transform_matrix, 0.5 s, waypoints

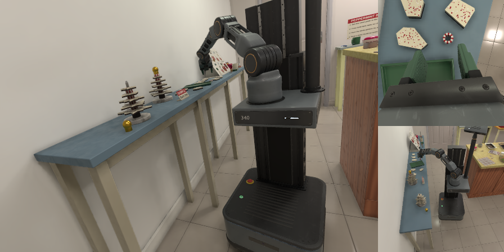R -394 -538 954, -62 -34 -71, -49 87 2, 56. Base. Camera 896 237 1042, -73 -60 -32, -57 80 -20
matrix: -0.614 -0.491 -0.618 -0.394 -0.360 0.871 -0.335 -0.538 0.703 0.016 -0.711 0.954; gripper: 0.056
base: 0.000 0.000 0.000

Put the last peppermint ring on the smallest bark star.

matrix: -0.576 -0.467 -0.671 -0.449 -0.306 0.884 -0.352 -0.552 0.758 0.003 -0.652 0.927
